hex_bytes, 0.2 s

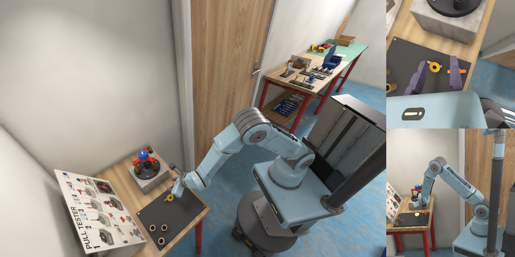R -116 768 482, -68 63 38, 35 -17 92, 45. Base. Camera 870, -1 66 75, 100 2 0

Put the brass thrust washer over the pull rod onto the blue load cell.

7036C284E7748D386F618800800800
